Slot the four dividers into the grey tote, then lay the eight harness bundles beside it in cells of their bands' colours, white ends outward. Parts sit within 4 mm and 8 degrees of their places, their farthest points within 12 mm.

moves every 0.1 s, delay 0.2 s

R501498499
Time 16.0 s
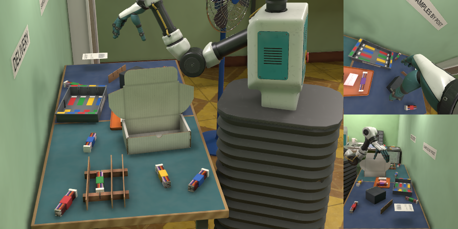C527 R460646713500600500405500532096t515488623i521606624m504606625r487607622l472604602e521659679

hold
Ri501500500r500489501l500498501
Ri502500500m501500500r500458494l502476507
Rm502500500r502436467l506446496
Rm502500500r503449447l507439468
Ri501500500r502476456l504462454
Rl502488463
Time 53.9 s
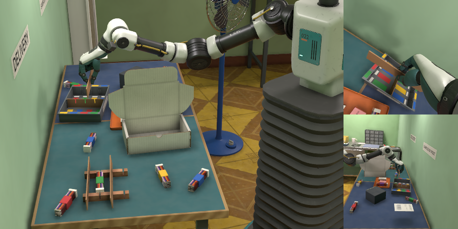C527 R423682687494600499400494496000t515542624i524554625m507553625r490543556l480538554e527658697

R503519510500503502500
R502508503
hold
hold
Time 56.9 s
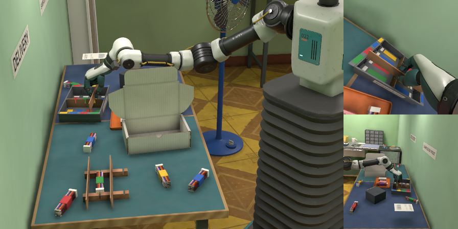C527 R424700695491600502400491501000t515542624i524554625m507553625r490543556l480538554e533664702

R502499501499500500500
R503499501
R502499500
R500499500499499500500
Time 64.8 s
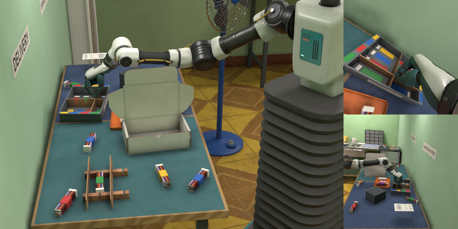C527 R423701699493600499400493503000t515542624i523548625m507549625r490543556l478542551e531662702

R499467500502501500500t500488501i501513502m500512501r500499505l501498504
R496449499501502501500t500490501i500510501r500499503l500499503
R494441498501503502500i500506500r500500502
R491439499501503502500r500500502l500500502
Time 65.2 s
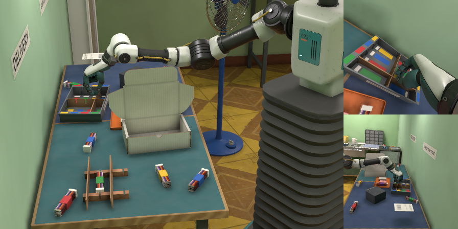C527 R423696700495600500400495504006t515536624i524556625m507558625r490541562l479540555e530660703

R490439500501503502500r500500502
R491440501501503501500r500500502l500500502
R491440501501503502500r500500502l500500502
R491440501501503502500
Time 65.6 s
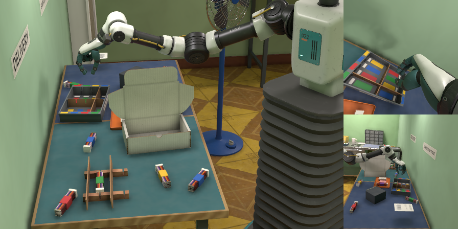C527 R419673700493600502401492508016t515531624i524562625m506562626r490541564l478540557e524651698

R492443500501503502500
R495453500
R498467499501502501500l501499501
R500483500
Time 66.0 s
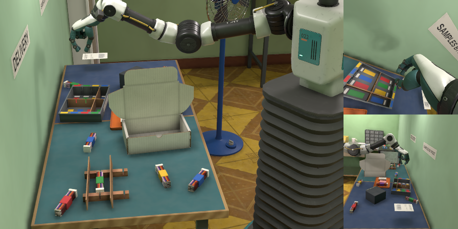C527 R415650700491600503401490512016t515531624i524562625m506562626r490541566l478540559e517636688

R501493500
hold
hold
hold
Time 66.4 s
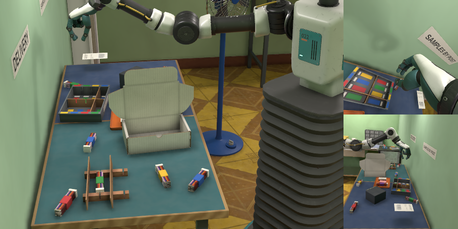C527 R413642700490599504401490514016t515531624i524562625m506562626r490541566l479539560e515628684

hold
hold
R503499500
hold
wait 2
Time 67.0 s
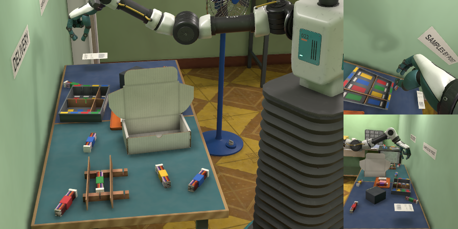C527 R413642700490599504401490514016t515531624i524562625m506562626r490541566l479539560e515628684

hold
B504505503
B510513508
B518523513
B525531518
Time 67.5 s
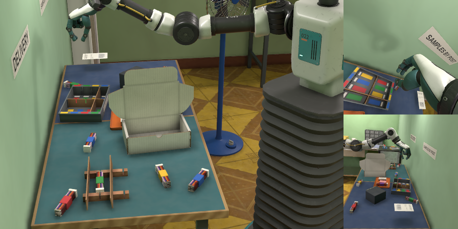C527 R413642700490599504401490513016t515531624i524562625m506562626r490541566l479539560e515628683

B530539522
B534545526
B538550529
B540552530
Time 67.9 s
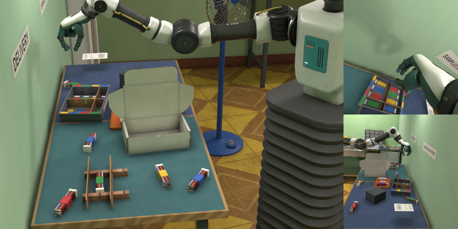C527 R410642667490599503401490507016t515531624i524562625m506562626r490541566l479539560e513629662

B540553531
R503498502 B540553531
B537549529
B533544525
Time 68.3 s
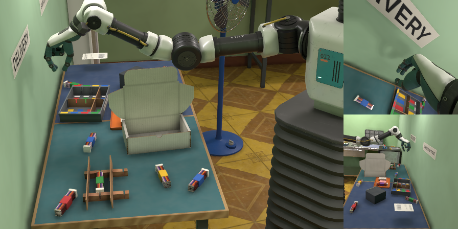C527 R410642619490599502401490498016t515531624i524562625m506562626r490541566l479539560e512629624

B529538522
B523530517
B516520512
B509511507
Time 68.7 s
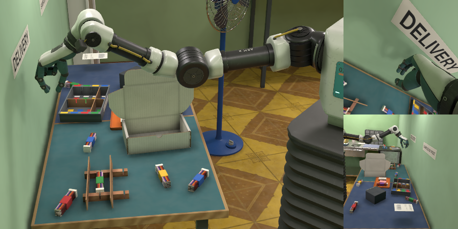C527 R413642580489599502401489491016t515531624i524562625m506562626r490541566l479539560e515629591

hold
hold
hold
hold
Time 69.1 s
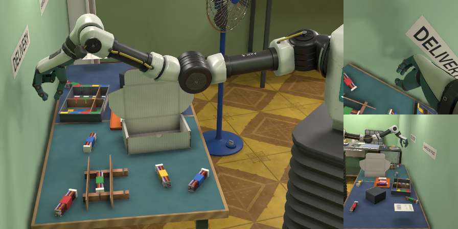C527 R414642571489599502401490490016t515531624i524562625m506562626r490541566l479539560e516629581

hold
hold
hold
hold
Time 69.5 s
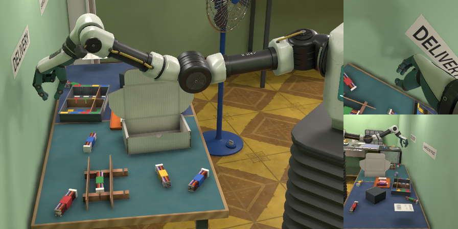C527 R414642571489599501401490490016t515531624i524562625m506562626r490541566l479539560e516629580

R505507499
R510518495
R516535491
R521546489499500500500
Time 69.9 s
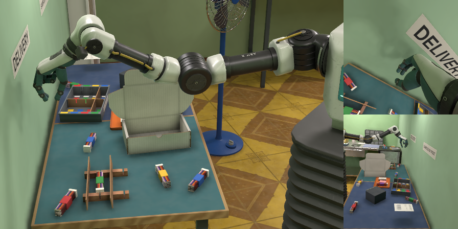C527 R415644571489599501401489490016t515531624i524562625m506562626r490541566l479539560e516630581

R525555487
R526556486
R526556486
R526557486499500500500
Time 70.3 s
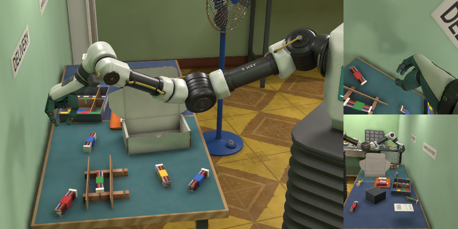C527 R422663566489599501401489490016t515531624i524562625m506562626r490541566l479539560e521649590

R526556486
R524553487498499499500
R520542490
R514528494
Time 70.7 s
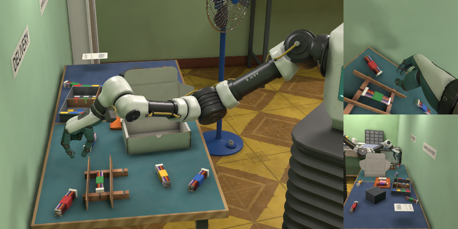C527 R432687560489599500401489490016t515531624i524562625m506562626r490541566l479539560e529664598

R508513497
hold
R501498500
hold
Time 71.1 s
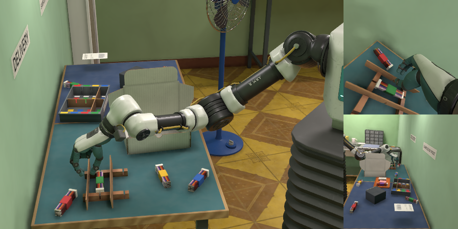C527 R437697558490599499401489489016t515531624i524562625m506562626r490541566l479539560e534671600

hold
hold
hold
R501497500
R500497500
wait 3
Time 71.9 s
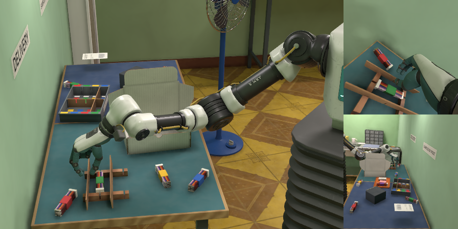C527 R436697558490599499401490489016t515531624i524562625m506562626r490541566l479539560e534671600

R502501502
R502505504
R502511504
R501514503
R501516501
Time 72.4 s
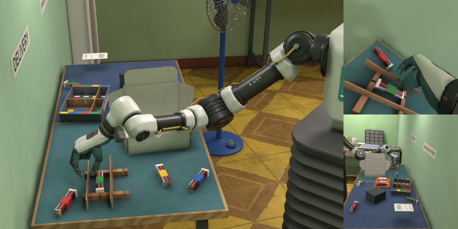C527 R436699559490599499401490489016t515531624i524562625m506562626r490541566l479539560e535671600

R501514501500501501500
R502512500
R502508500
R502505500
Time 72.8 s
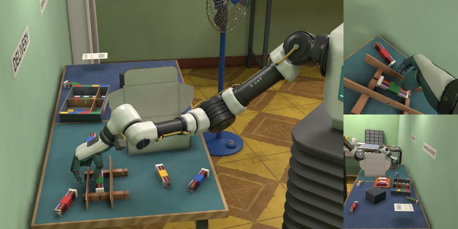C527 R436705559489599499401489490016t515531624i524562625m506562626r490541566l479539560e536673600

Rt499496501
Rt499494502
Rt499493502
Rt500492502
Rt500502501i500496500m500494500
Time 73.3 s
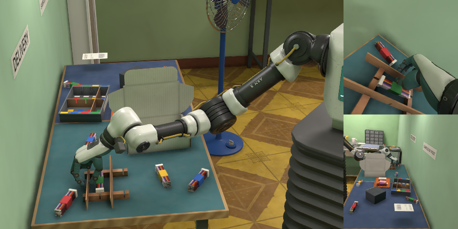C527 R436707559489599499401489490012t515535624i524562625m506562626r490541566l479539560e537674600

hold
Rt500503500i500495500m500494499
Rt500504500i500495500m500494499
Rt500504500i500495500m500495500
Rt500499500i500495500m500495500
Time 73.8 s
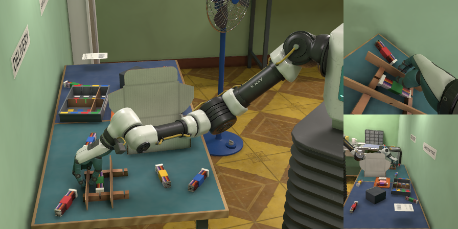C527 R436708559489599499401489490005t515538624i524559625m506557625r490541566l479539560e537674600

Ri500495500m500501500
Rt501515495i499495498m499494497r500500499l500500499
Rt503529488i497490495m499489494r500500497l500500497
Rt505538481i496485492m498483490l501500497
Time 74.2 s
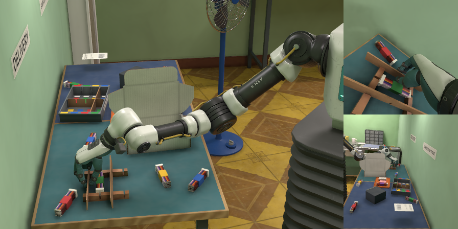C527 R436708559489599499401489490001t515537625i524553626m506553626r490541566l479539560e537674600

Rt505535482i496484492r500500497
Rm498482490r500500498l501499497
hold
hold
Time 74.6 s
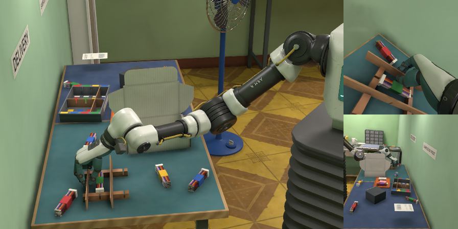C527 R436708559489599499401489490000t515542624i525553625m508553625r490540563l479539557e537674600

hold
R501498501500500500500
hold
hold
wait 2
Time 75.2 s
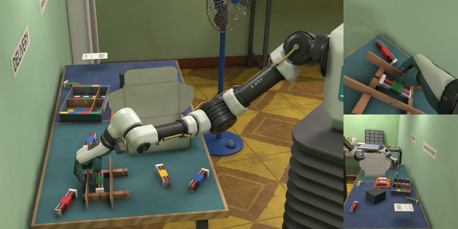C527 R436708559489599499401489490000t514542624i523553625m505553625r490540562l479538555e537674600

hold
R501491500
R501483500
R501470497500500499500
R502460494500499499500
R503449488501498497500
R504444485501497496500
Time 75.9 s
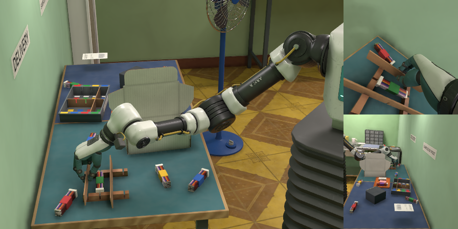C527 R436704559489599499401489490000t514542624i523553625m505553625r490540562l479538555e535672600

R504440481501497495500
R505439480501496495500
R505438480502496495500
R506439481502496494500
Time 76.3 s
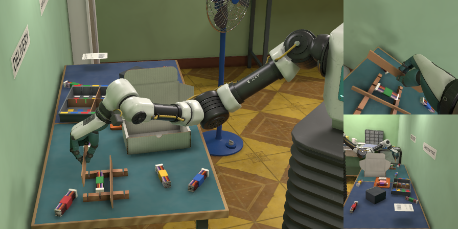C527 R437682553494600500401494486000t514542624i523553625m505553625r490540562l479538555e530665593

R506438481501496494500
R507439481501495495500
R507440481501495495500
R507442481501496495500
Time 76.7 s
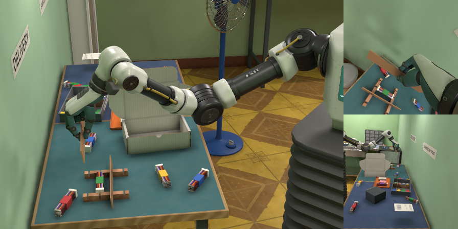C527 R439658545502600502402503481000t514542624i523553625m505553625r490540562l479538555e523652577

R506453485501497496500
R505466490501498498500
R503483496
R502492499
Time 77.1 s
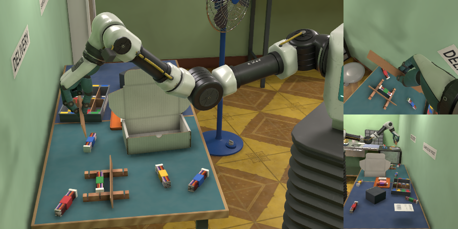C527 R441636538509600503404510475000t514542624i523553625m505553625r490540562l479538555e521632563

R501498500500500500500
hold
R502498500
B499499499
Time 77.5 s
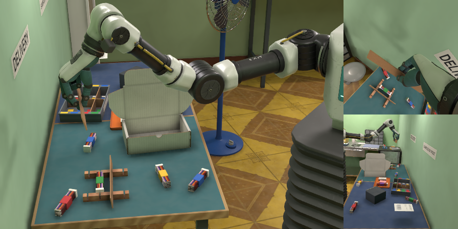C527 R442632537510599504404511474000t514542624i523553625m505553625r490540562l479538555e522628560

B498495497
B495489495
B492484492
B489478489
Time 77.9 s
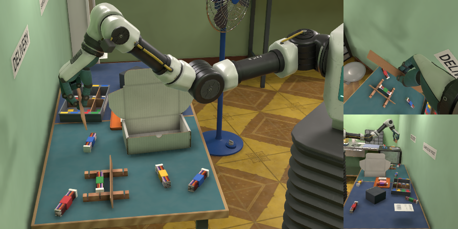C527 R441632538510599504404511475000t514542624i523553625m505553625r490540562l479538555e521628562

B486473486
B484470484
B482467482
B481463480
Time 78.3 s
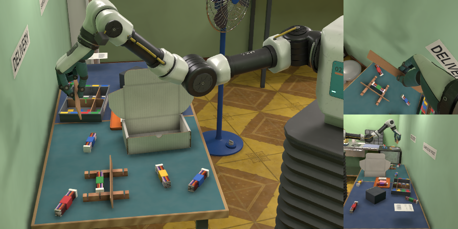C527 R436632553510599503403511478000t514542624i523553625m505553625r490540562l479538555e517628575

B479460479
B478458477
B478457477
B478459478
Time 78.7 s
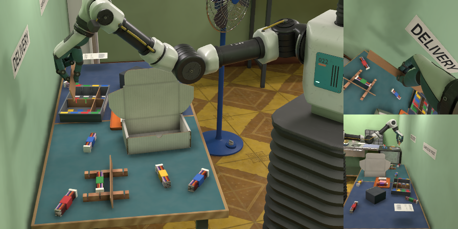C527 R429632581510599503402511483000t514542624i523553625m505553625r490540562l479538555e510628597

B478459478
B479460478
B480462479
B482464481
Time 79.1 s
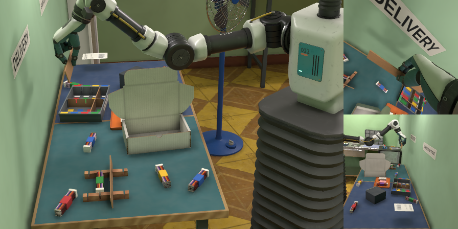C527 R422632614511599502401511490000t514542624i523553625m505553625r490540562l479538555e505628624

B484468483
B486472485
B488478488
B491482491
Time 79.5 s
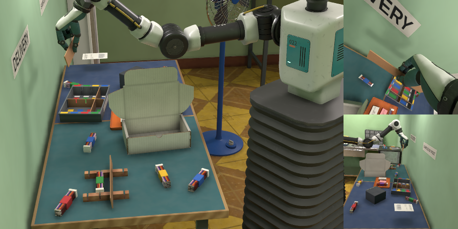C527 R418632643511599501401511496000t514542624i523553625m505553625r490540562l479538555e501627648

B493487493
B496493496
hold
hold
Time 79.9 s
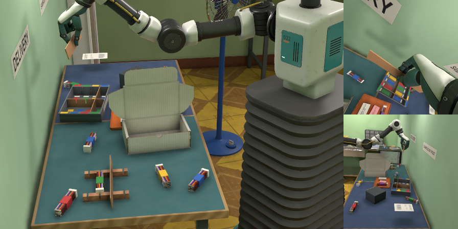C527 R417632656511599501401511498000t514542624i523553625m505553625r490540562l479538555e500627660

hold
hold
hold
hold
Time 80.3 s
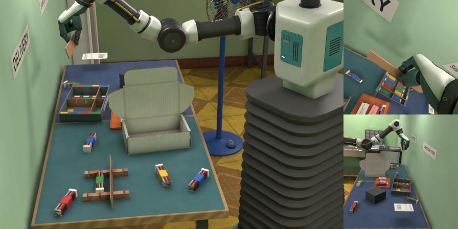C527 R417632658511599501401511499000t514542624i523553625m505553625r490540562l479538555e500627661

hold
hold
hold
R502506505500500501500
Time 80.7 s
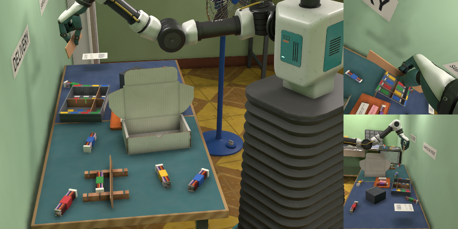C527 R417632659511599501401511499000t514542624i523553625m505553625r490540562l479538555e500627661

R501516511500501502500
R500529520500501503500
R500538526499501504500
R500544529499501505500
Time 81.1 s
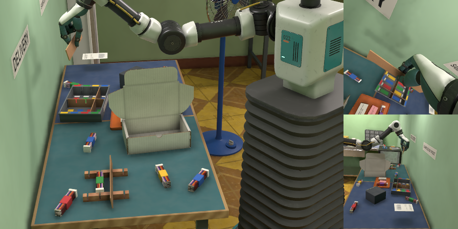C527 R417634659510600501400510499000t514542624i523553625m505553625r490540562l479538555e500631664

R500546530500502505500
R500546529500502505500
R500546530500501505500
R501546530500501505500
